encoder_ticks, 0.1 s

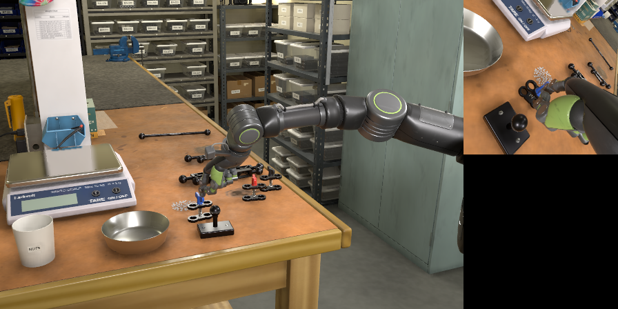R joints 109 -6 60 40 -83 -78 78, 632 40 78, -9 7 -99, 83 -55 -11, 0, tips 33 71 88, 30 104 107, 6 47 62, -12 44 57, -26 42 54. Torso joints 789. Camera 160 963 535, 41 -86 -32, -90 -43 -1
3290,1976,2734,2504,1102,1164,2932,0,33,71,88,30,104,107,6,47,62,-12,44,57,-26,42,54,789

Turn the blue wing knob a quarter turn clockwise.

3267,1951,2738,2442,1113,1153,2896,0,33,71,88,32,102,107,6,47,62,-12,44,58,-26,43,54,789
